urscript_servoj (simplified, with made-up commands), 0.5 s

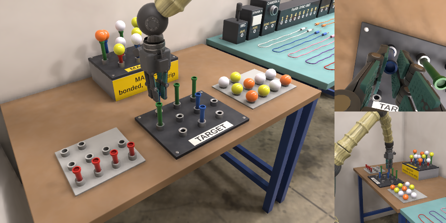R joints 137 9 27 100 -33 -48 56, 751 -61 93, 0 0 -100, -29 -96 0, 17. Torso joints 508. Camera 257 476 514, 54 -63 -56, -78 -63 -4
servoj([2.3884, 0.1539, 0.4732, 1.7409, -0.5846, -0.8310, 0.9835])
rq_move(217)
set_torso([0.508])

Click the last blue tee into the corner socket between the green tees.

servoj([2.3576, 0.1417, 0.4593, 1.7416, -0.5936, -0.7939, 0.9884])
rq_move(255)
